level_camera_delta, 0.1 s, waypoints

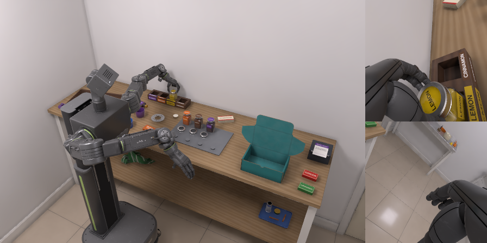R -18 1037 1045, 0 100 0, 87 0 -50, 81, tips 13 -10 103, 18 89 104, 3 90 105, -11 90 102, -24 88 86. L -97 1241 2098, 0 100 -1, -100 0 -1, 49, tips 13 -8 105, 20 -70 105, 5 -69 105, -8 -34 50, -18 -34 45. Base. Camera 1348, -1 59 81, 100 2 0

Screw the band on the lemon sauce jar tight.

R500500500500500500500 L500500499500505500499t500500500m500500500r500501500l500500500 B500500500
